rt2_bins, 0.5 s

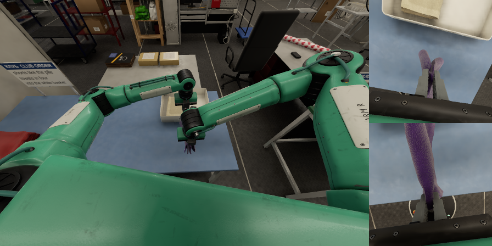R 399 36 244, 17 4 -99, 26 -97 1, 11. L 580 88 245, 2 0 -100, 26 -97 0, 10. Base. Head 10 55. Camera 128 13 783, 56 10 -82, 17 -98 0

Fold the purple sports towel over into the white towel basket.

0 128 128 128 128 128 128 241 128 128 128 128 128 128 240 128 128 128 128 128
